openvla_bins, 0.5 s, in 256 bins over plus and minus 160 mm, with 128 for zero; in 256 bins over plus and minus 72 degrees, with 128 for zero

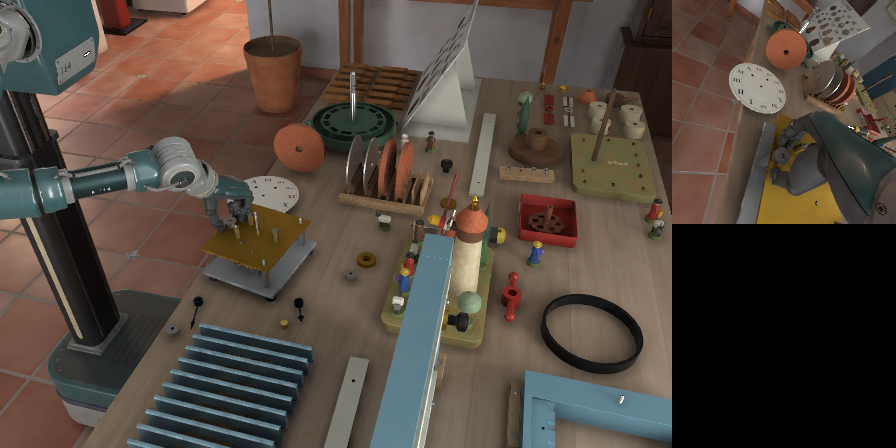R -217 -6 1187, 1 79 62, 62 -49 61, 34, tips 15 25 124, 23 72 125, 6 75 125, -10 40 62, -22 40 56. Base. Camera 1622, -2 -79 -62

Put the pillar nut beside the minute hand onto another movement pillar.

121 112 96 128 123 123 89 128 126 128 128 129 128 127 125 128 128 128 129 129 128 132 128 128 128
